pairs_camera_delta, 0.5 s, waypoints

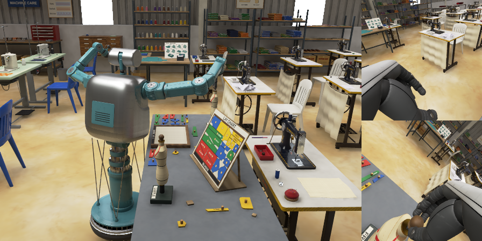R 249 -244 2315, 0 94 35, -1 -35 94, 17, tips 15 28 124, 23 61 125, 7 60 125. L -508 -455 2630, 54 83 12, -27 31 -91, 19, tips 15 -23 124, 16 -71 125, 7 -43 74. Base. Camera 854, 1 -94 -33

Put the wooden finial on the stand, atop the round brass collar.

R: position x=+0 y=+4 z=+1 grip=-15 thumb thumb_x=+0 thumb_y=+11 thumb_z=-3 index index_x=-1 index_y=-5 index_z=-1 middle middle_x=-1 middle_y=-6 middle_z=-3 | L: position x=+0 y=+0 z=+0 grip=+1 thumb thumb_x=+0 thumb_y=+0 thumb_z=+0 index index_x=+0 index_y=+1 index_z=+0 middle middle_x=+0 middle_y=+0 middle_z=+0 | base forward=+0 left=+0 turn_left=+0.0
